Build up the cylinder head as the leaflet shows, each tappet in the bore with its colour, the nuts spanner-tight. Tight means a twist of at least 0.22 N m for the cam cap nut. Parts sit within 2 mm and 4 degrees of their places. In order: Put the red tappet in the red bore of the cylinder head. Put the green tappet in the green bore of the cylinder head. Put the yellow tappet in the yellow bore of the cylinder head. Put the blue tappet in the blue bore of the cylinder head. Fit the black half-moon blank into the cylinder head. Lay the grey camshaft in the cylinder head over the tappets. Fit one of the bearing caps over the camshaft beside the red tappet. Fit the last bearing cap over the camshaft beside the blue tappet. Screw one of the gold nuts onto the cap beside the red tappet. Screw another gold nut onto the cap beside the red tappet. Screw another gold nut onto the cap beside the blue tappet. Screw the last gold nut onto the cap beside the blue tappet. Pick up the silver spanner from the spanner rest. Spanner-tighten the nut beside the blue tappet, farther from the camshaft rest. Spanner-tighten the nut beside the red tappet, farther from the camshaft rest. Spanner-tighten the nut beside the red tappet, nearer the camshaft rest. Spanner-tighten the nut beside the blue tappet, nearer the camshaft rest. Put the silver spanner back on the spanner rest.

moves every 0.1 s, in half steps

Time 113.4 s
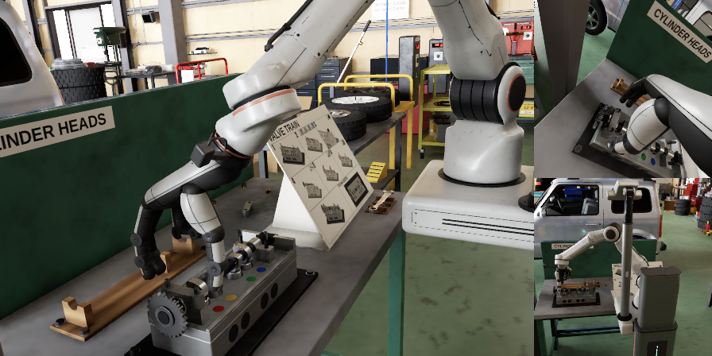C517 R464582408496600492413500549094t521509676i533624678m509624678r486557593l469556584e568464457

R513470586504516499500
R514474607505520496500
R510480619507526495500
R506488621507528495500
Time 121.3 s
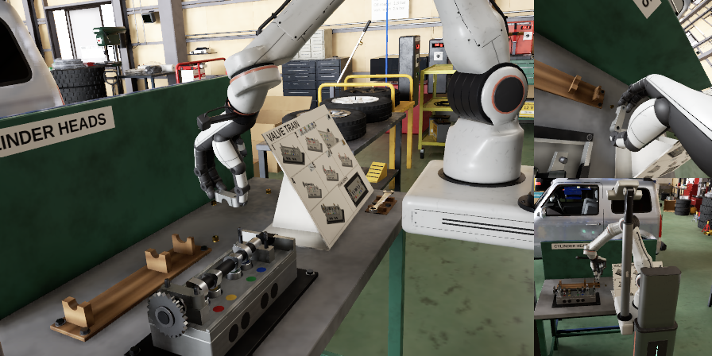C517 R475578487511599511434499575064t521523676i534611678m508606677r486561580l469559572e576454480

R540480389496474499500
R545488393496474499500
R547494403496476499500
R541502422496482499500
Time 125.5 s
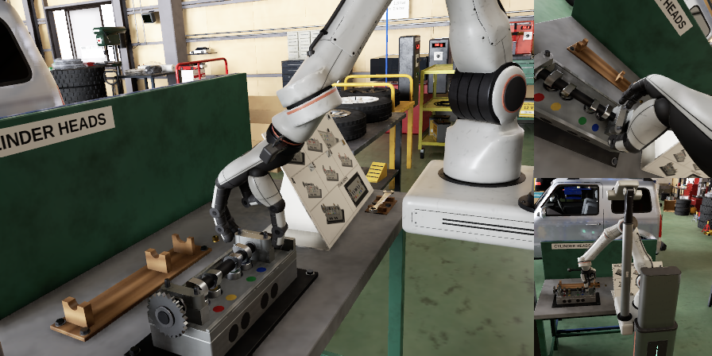C517 R489588452506600508415501553082t521515677i534618678m508618678r486559586l469558578e581453472

Rr499501505l501499503
Rr500500503l501500503
Rr500500503
Rr500499502
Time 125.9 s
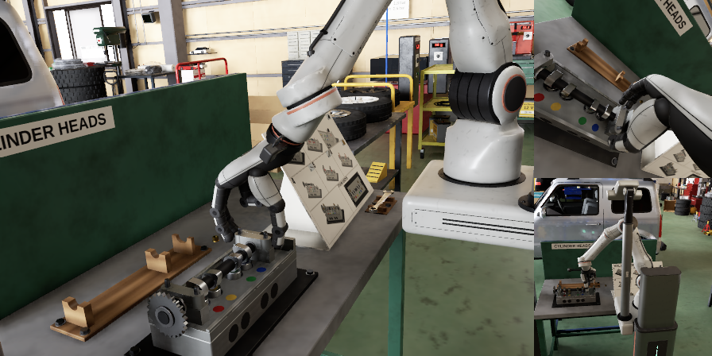C517 R489588452506600508415501553082t521515677i533618678m509617678r486558592l470556584e581453472

R500496500r500499502
R499484498
R499470498
R501470502
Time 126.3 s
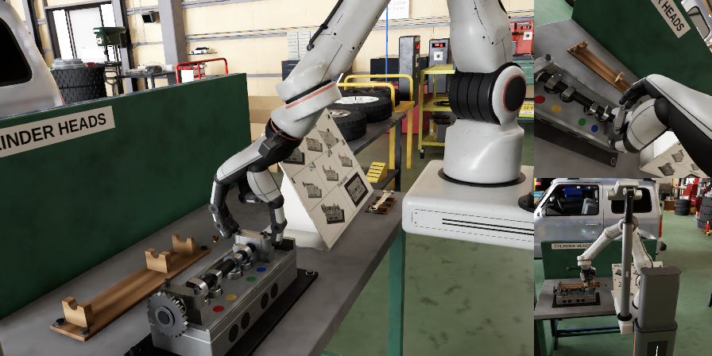C517 R488585452506600508415501553082t522515677i533618678m509617678r486557594l470556584e582452473

R503480503
R503490503
hold
hold
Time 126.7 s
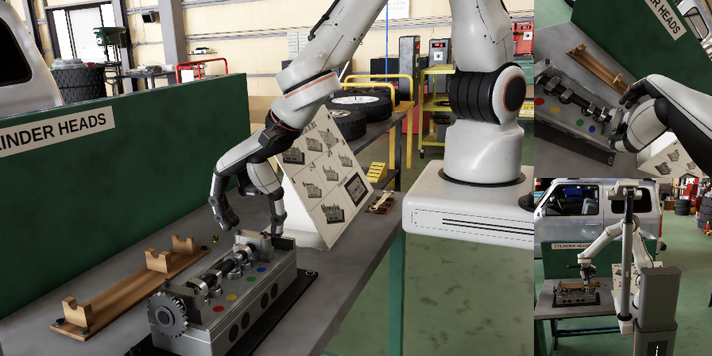C517 R489582452506600508415501553082t522515677i533618678m509617678r486557594l470556584e584451474

hold
Ri500501500m500499500
Rt500493501i498509501m498483494
Rt500482501i493519501m498458472
Rt500478500i492526499m499450445
Rt500478498i492517499m501464442
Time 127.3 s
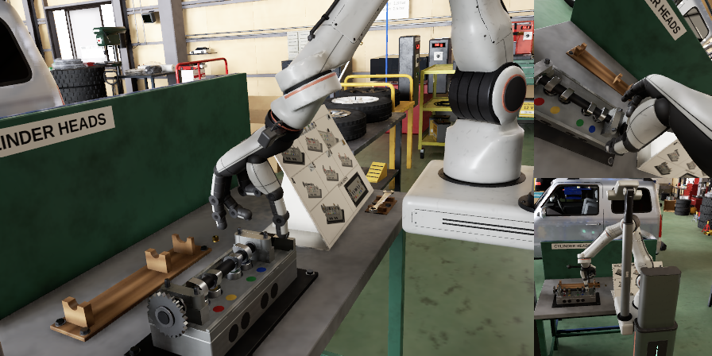C517 R489582452506600508415501553087t521498678i528638679m507576649r486557594l470556584e584451474

Rt500486497i494511497
Rm501496485
Rt500497499m500499492
Rm500500494
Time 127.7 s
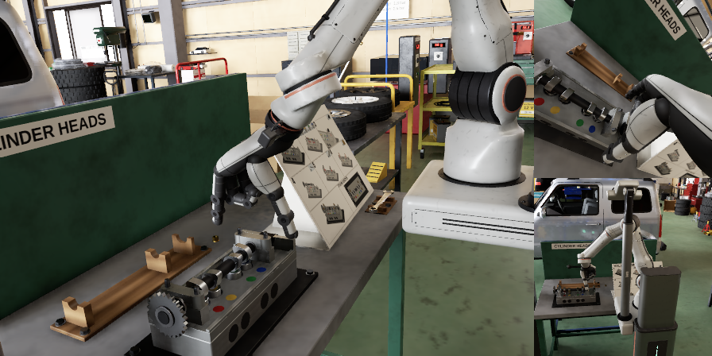C517 R489582452506600508415501553099t521485675i522649676m509561610r486557594l470556584e584451474

hold
hold
hold
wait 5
R497486510499500498500t500506502i500499501
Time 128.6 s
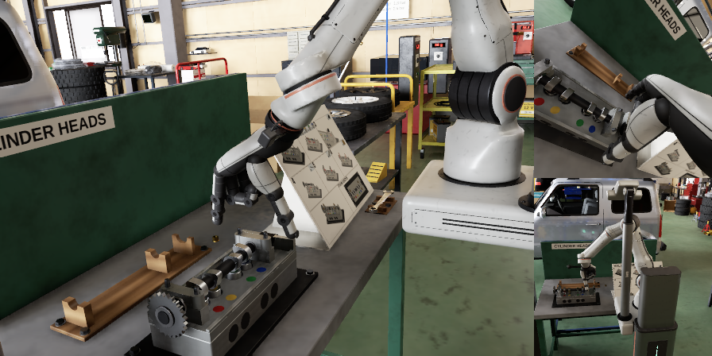C517 R489582452506600508415501553100t521484675i522649676m509562606r486557594l470556584e584451474

R492474520501502497500t500513502i500494502
R485472537501506496500t500517502i500488502
R481480555502508493500t500512500i500488501
R478488569503510490500t500508499i500489500
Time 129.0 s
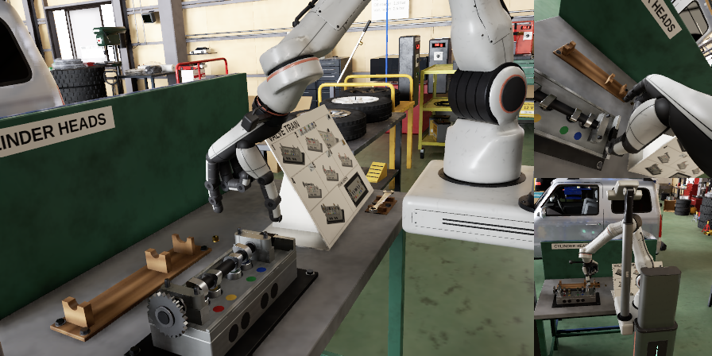C517 R486577460510599508417504556078t521500677i522636679m509562606r486557594l470556584e584451477

R478494582503514490500t500509499i500490499
R478500584504516492500t500513500i500489500
R482502587504516494500t500513500i500489500
R484506586504518494500t500512500i499487500
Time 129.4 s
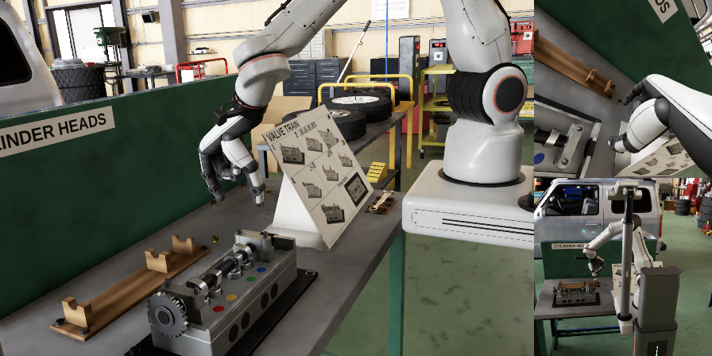C517 R481577478518598508424508565058t521513677i522623678m509562606r486557594l470556584e579452480

R486510587502518495500t500510495i500488497
R489512589502520495500t500509490i500488490
R492514587502520495500t501509485i502488481
R494516587503520497500t500504490i502489482
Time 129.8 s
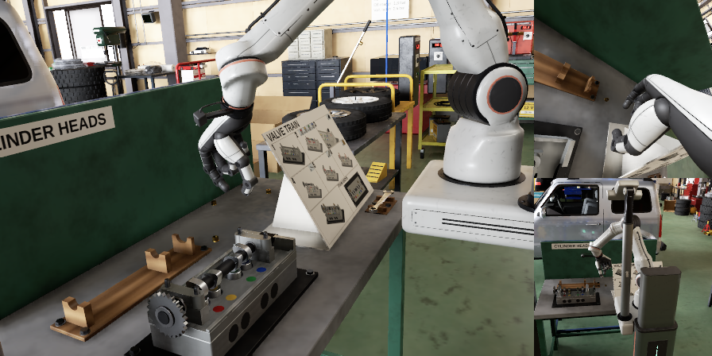C517 R478580497524597506435511575036t522527667i522606668m509562606r486557594l470556584e573455484

R495516589503520497500t501504491i502490489
R497516588503520497500t501508492i501490496
R499518587504520499500t502513493i501494499
R502520586504520499500t501510496i500495500
